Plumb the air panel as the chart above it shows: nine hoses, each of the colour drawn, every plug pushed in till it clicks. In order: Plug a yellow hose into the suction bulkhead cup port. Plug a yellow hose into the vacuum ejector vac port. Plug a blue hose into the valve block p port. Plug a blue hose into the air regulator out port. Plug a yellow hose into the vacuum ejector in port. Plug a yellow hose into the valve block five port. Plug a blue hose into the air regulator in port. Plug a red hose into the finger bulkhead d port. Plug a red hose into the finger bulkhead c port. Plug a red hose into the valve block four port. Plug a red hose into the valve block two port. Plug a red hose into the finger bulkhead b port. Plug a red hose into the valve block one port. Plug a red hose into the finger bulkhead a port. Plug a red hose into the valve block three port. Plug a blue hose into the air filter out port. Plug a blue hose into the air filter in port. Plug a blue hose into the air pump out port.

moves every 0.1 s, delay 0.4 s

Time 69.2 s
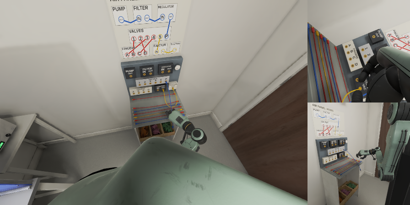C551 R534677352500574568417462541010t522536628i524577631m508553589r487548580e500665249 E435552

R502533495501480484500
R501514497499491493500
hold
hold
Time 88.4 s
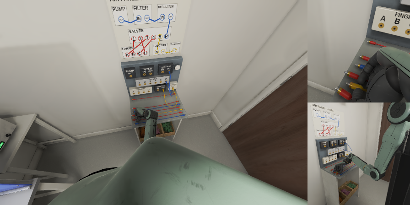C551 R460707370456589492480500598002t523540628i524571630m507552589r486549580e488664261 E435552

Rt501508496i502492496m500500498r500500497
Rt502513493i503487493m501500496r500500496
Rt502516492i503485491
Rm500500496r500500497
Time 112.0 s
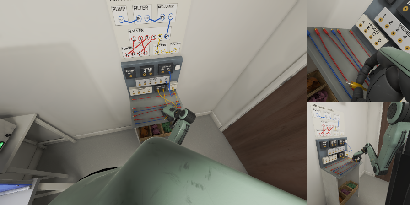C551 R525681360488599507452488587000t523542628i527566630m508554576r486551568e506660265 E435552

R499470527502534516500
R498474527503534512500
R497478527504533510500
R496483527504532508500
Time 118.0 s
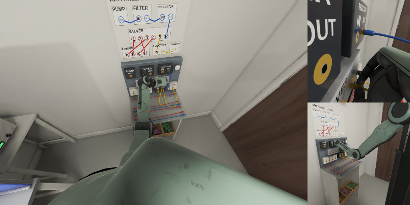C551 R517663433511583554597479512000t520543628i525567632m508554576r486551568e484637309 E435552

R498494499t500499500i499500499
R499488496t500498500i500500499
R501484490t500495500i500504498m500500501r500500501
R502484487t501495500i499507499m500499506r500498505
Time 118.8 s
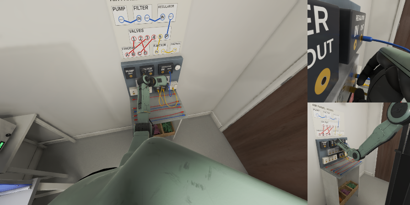C551 R517657429511583555597479513004t520539628i524571631m508554576r486551568e485639306 E435552

R499499497500499501500t501498500i500502500r500499504
R497496486497493504500t501497500i500503500m500500502
R496493475494487507500
R495492469493485508500
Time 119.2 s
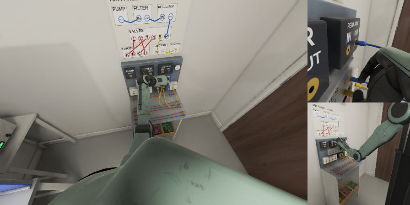C551 R517656428511583554597479513006t521538629i524575631m508552587r486549577e485640306 E435552

R489496467493480508500
R478502465493472507500
R468508466494465505500
R461513469496462504500
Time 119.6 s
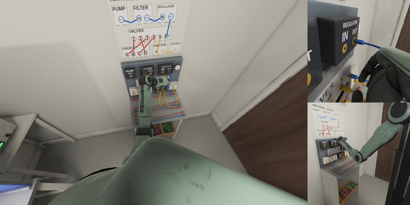C551 R515654421498586550596487527010t522535629i524577631m508552590r486548579e488645299 E435552

R457518473498460502500
R455521477499459501500
R456526479499461501500
R459531481500465501500
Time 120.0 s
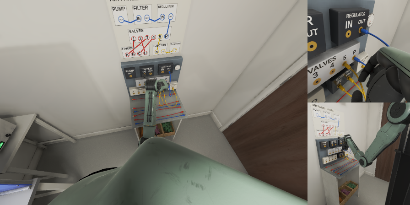C551 R503656406472589535576498565011t523535629i524578631m508552590r486548579e492653288 E435552

R464538483500469501500
R470544486500474501500
R476551488499478502500
R480557490499482501500
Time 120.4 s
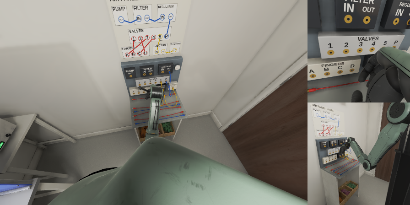C551 R483666395457590512527500596011t523535629i524578631m508552590r486548579e493656281 E435552

R487545493500488501500
R494522496
hold
hold
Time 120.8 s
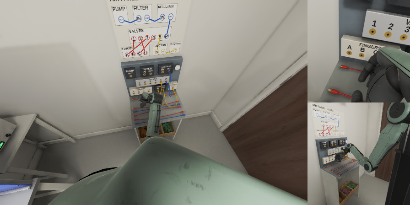C551 R471687389455589495489501599011t523535629i524578631m508552590r486548579e492657279 E435552

R500500500
R496506500
R489515498500499499500
R485520497
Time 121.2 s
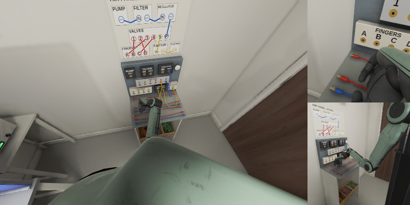C551 R468695387455589492482500598011t523535629i524578631m508552590r486548579e492658278 E435552

R485520497501499500500
R489517497
R493513498
R494508499
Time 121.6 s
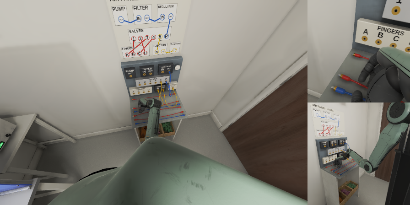C551 R465699387456589491481501598011t523535629i524578631m508552590r486548579e490658277 E435552

R492504498
R491502498
R492504498
R495504499i499500500
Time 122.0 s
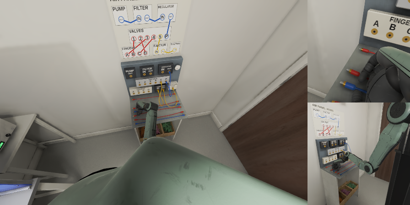C551 R461706386456589491481500598011t523535629i524578630m508552590r486548579e489659276 E435552

Rt499500500
hold
R499504499
Rr500500501
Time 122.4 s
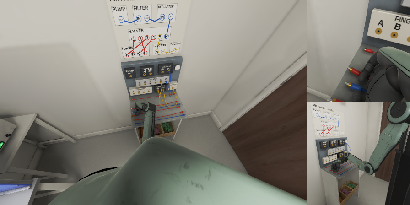C551 R457707386456589492481499598010t523535629i524578630m508552590r486548579e488659276 E435552

hold
Rt500503500i500497500
Rt500505500i501495500
hold
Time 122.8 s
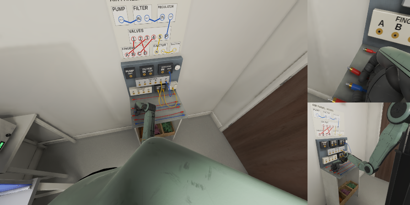C551 R457707386456589492481499598011t522535628i523577630m508552590r486548580e488659276 E435552

Ri501496500
Ri500496500
Ri500496500
Rt499502501i500496501
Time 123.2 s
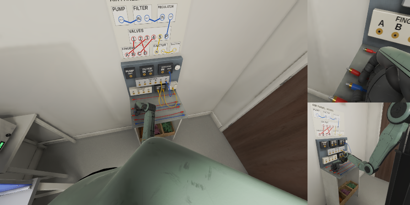C551 R457707386456589492481499598006t523538628i524574630m508552590r486548580e488659276 E435552

Rt499503501i500496501
Rt499504500i500496500
Rt500503498i501497498m500500499r500500499
Rt501509495i502491495m500500497r500500497
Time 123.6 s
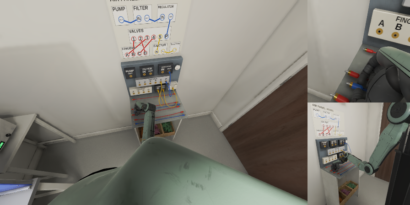C551 R457707386456589492481499598002t523540628i524570630m508552590r486548580e488659276 E435552

Rt501515493i503486492m500499496r500500496
Rt502516493i503485492m500500496r500500496
Rm500500496r500500496
Rt501516492m500500496
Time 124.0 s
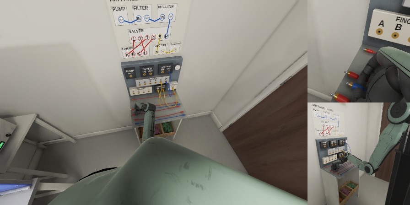C551 R457707386456589492481499598000t523542628i525568630m508552589r486548580e488659276 E435552

Ri503485491m500500496r500501497
Rm500500496r500501497
hold
Rm500500496r500501497
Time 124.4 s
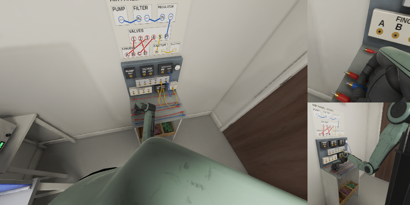C551 R457707386456589492481499598000t523543628i525567630m508552584r486548574e488659276 E435552

hold
R503503499m500501498r500501497
R510503501
R513499502i502484491m500502499r500501498
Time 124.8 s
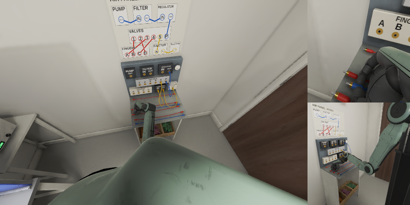C551 R457707386456589492481499598000t523543628i526567631m508552579r486549571e488659275 E435552

R509493501
R503483501
R501472500t502512494i503488493r500501500
R500473500t501508497i502492496m500500499
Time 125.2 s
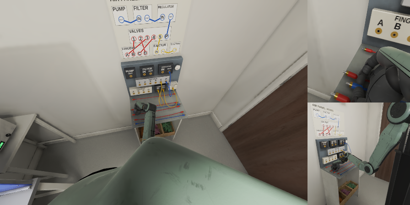C551 R460707386456589492481499598000t523543628i526567631m508553576r486551568e489659276 E435552

R500487500t501508496i501491495
Ri499492495
Rt501508496i501492496
Rm500500501
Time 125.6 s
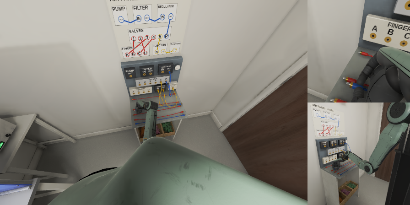C551 R461698386456589492481499598000t523543629i527567631m508554576r486552567e490659276 E435552

hold
hold
R504474501499500505500
R508448502498501510500
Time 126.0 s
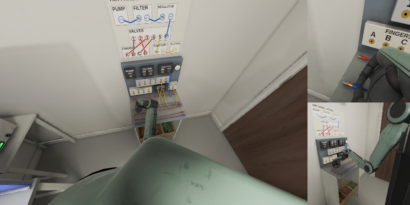C551 R461697386456589492481500598000t522543629i525567631m508554575r486552567e490658277 E435552

R510438502497501512500t501510496i501490495
R509440501497501512500t501511495i501489494
R509440502497500512500t501513494i501487493
R509440502497500512500t502514492i503486491
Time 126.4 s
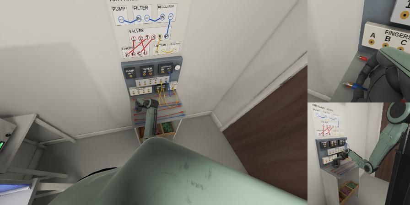C551 R462689386451587491481499598000t522543629i526567631m508554576r486552567e492657279 E435552

R510439502498501512500t502516491i503485490
R510439501498502512500i504484490
R511440501499504511500
R512441501500506511500
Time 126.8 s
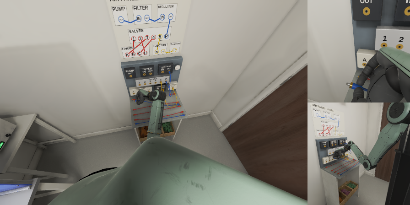C551 R466662387436577489483500599000t522543629i524567631m508554576r486552567e496653287 E435552

R513441501501508510500
R514441501501510509500
R514442500502511509500
R514445500502512509500
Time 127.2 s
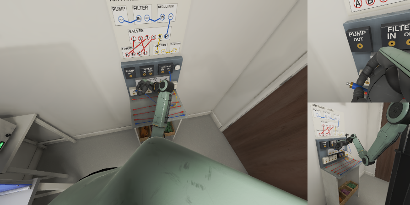C551 R470635388424565492489499599000t522543629i524567631m508554576r486552567e502648293 E435552

R514451500502515507500
R514460499503519505500
R514470497504524503500
R513480496504527501500
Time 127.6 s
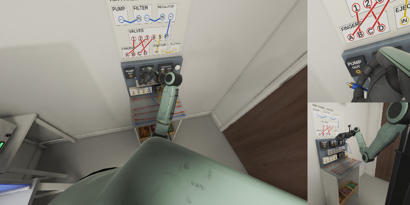C551 R476609388416554507505496600000t522543629i524567631m508554576r486552567e507644297 E435552

R512488496503527500500
R510495497502526499500
R509498497502525498500
R508499497502524498500
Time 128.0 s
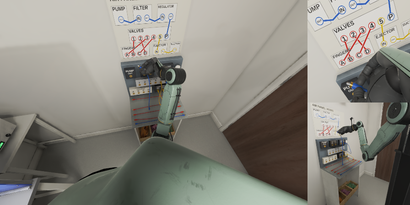C551 R482592389420547536537492593000t522543629i524567631m508554576r486552567e505645296 E435552

R508498498502523498500
R508498498502523497500
R510499496502524497500
R511500495502524497500
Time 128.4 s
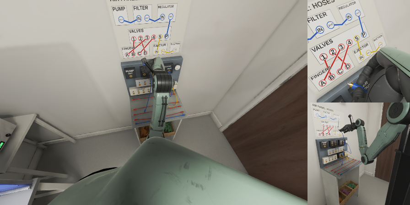C551 R488589389440546565569488571000t522543629i524567631m508554576r486552567e496649293 E435552

R514501492502524497500
R519503487501524496500
R523506482501523495500
R527507478501520495500t501516491i504483489
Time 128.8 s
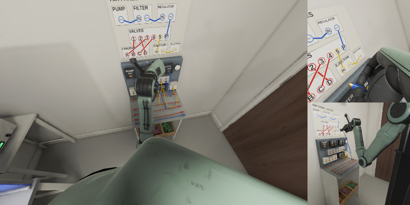C551 R494588388468545583589484543000t522543629i524567631m508554576r486552567e485651292 E435552

R529509475500517495500
R529510475500516495500
R526515477500514495500
R521520480500511496500
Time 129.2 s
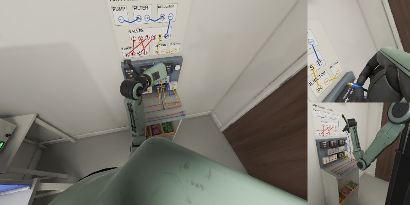C551 R504589381500543590597479510000t522543629i524567631m508554576r486552567e480653287 E435552

R515527484499509498500
R510534488499506499500t500514492i503485490
R506538493499503500500t500515492i503484490
R503540497498502501500t499511494i502487492m500500499
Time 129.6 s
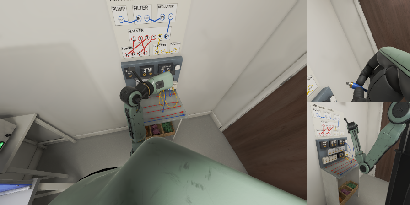C551 R517594371522541589596473489000t522543629i525567631m508554576r486552567e482658277 E435552

R502538505496500502500t499507497i500492495
R501534515495498503500i502491495
R501528528492497505500t500509496i502489494
R502522540490496506500t501511495i502488493m500500501
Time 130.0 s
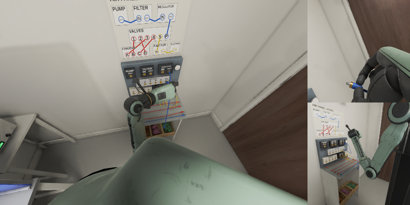C551 R521609366528542586594472482000t521543629i526567631m508554576r486552567e483663263 E435552

R502518550488494507500t501512494i502487492
R502515557487493508500t501514493i503485490
R502512559486493508500t502515492i504484489
R501511559487492508500t502516491i504483488
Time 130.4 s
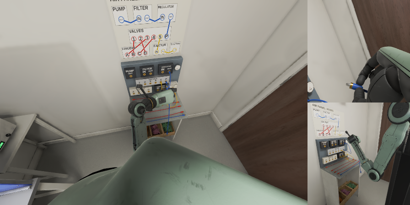C551 R522623375523551583596476488000t520543629i524567632m508554575r486552567e484662267 E435552

R501511555488493507500i503483489
R500511551488493507500t502516492
R498510545489494506500
R497510537492495505500
